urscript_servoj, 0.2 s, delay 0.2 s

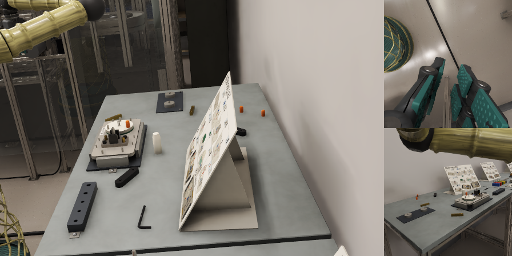R joints 115 63 78 123 -76 -92 17, 593 -273 201, 1 0 -100, 67 -74 0, 21. Torso joints 613. Base. Camera -1556 -867 672, 90 -8 -42, -13 -99 -8
servoj([2.0031, 1.0968, 1.3537, 2.1520, -1.3218, -1.6005, 0.3010])
rq_move(207)
set_torso([0.613])
set_base([0.000, 0.000, 0.0000])

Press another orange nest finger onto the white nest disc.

servoj([2.0041, 1.0981, 1.3535, 2.1528, -1.3211, -1.6008, 0.3007])
set_base([0.066, -0.008, -0.2415])
